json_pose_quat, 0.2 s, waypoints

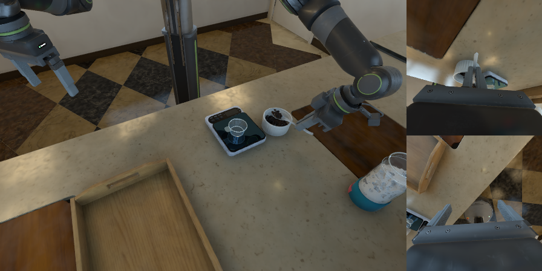R 600 14 232, 0 0 -100, 0 -100 0, 110. L 369 617 63, -8 -46 -88, 99 -16 0, 7. Camera 856 505 528, -59 -25 -77, -35 94 -3
{"right": {"position": [0.600, 0.014, 0.232], "rotation": [0.001, 1.000, -0.001, -0.001], "gripper": 0.110}, "left": {"position": [0.369, 0.617, 0.063], "rotation": [0.156, 0.739, 0.628, -0.186], "gripper": 0.007}}

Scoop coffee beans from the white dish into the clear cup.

{"right": {"position": [0.599, 0.014, 0.232], "rotation": [0.000, 1.000, -0.001, -0.001]}, "left": {"position": [0.380, 0.602, 0.073], "rotation": [0.147, 0.747, 0.623, -0.179], "gripper": 0.000}}
